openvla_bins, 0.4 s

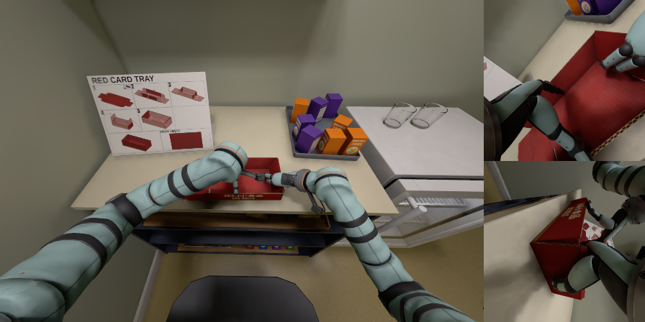R 120 62 572, -1 1 100, -99 -12 -1, 24, tips 12 21 104, 18 58 105, 4 58 105. L -19 59 548, 0 71 71, 0 71 -71, 81, tips 14 32 88, 18 -91 103, 4 -132 82. Base. Head 1 42. Camera 505, 0 -65 -76

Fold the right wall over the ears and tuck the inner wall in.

128 128 128 128 128 128 84 127 125 128 128 131 128 128 129 128 128 130 129 131 128 128 255 128 128 128 128 128 128 128 125 123 128 128 128 128 128
